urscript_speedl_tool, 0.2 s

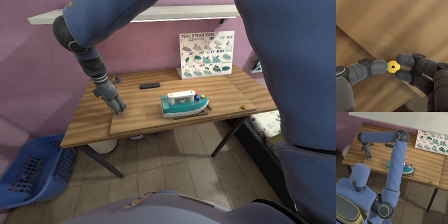R -279 438 410, 0 100 0, 80 0 -60, 13, tips 0 -19 158, 15 16 160, -15 16 160. Base. Head 3 48. Camera 479, 0 75 67, 100 0 0

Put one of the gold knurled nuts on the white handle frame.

speedl(in_tool([0.000, 0.000, 0.000, 0.00, 0.00, 0.00]), a=5)
rq_move(255)
set_thumb([0.000, 0.000, 0.000])
set_index([0.000, 0.000, 0.000])
set_middle([0.000, 0.000, 0.000])
set_base([0.000, 0.000, 0.00])
set_head([0.00, 0.00])
